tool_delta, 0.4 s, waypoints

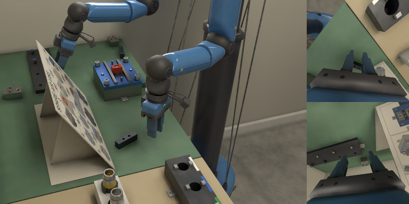R -331 740 1274, -38 92 -10, 25 0 -97, 63. L 36 759 924, 0 100 0, -52 0 -85, 27. Base. Camera 1711, 2 58 82, 100 -4 0

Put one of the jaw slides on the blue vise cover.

R361518578498498497500 L500501500 B500500500
